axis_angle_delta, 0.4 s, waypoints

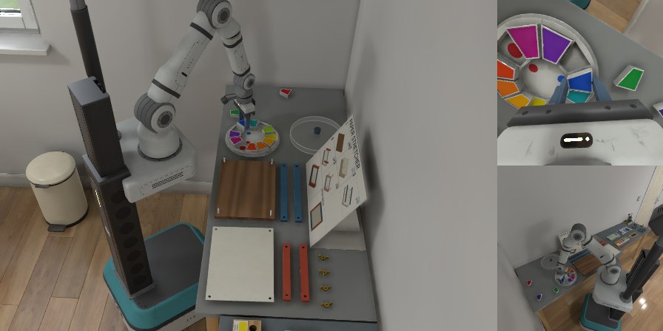R 485 78 38, 1 0 -100, 11 99 0, 46. Base. Camera -451 -1340 1414, 41 60 -69, 83 -55 1

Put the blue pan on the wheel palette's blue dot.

position: 0.0 0.0 -0.6; rotation: 0.18 -0.15 -0.97 0.3; gripper: 3.8
base: -0.1 0.0 0.0
